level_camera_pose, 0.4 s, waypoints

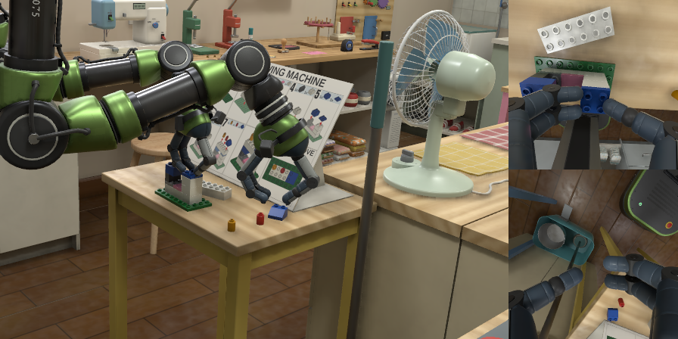R 61 417 1082, -1 100 0, -97 -1 24, 22, tips 0 -20 130, 12 19 130, -12 19 130. L -103 476 1373, 1 100 0, 64 -1 -76, 21, tips 0 19 128, 12 -19 130, -12 -19 130. Base. Camera 1323, 2 32 95, 100 -6 0
R515604521499600500403499524022t500500500i500500500m500500500 L474619593501600500564499424021t500500500i500500500m500500500 B500500500

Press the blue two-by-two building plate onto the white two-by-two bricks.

L474619593500600500564500423032t500506500i500495500m500495500
